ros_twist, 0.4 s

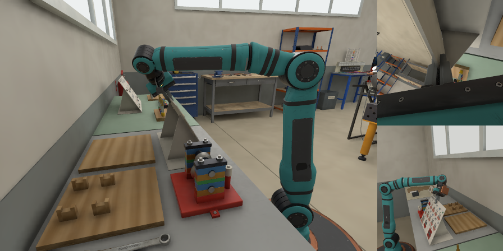R 532 -321 1095, -45 -43 -78, 87 1 -50, 3. Base. Camera 667 551 1282, -23 -91 -34, -97 25 -1

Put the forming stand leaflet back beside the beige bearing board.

twist: {linear: {x: 0.000, y: 0.000, z: 0.000}, angular: {x: -0.01, y: 0.00, z: 0.00}}
gripper: {position: 0.034}
cmd_vel: {linear: {x: 0.000, y: 0.000}, angular: {z: 0.000}}
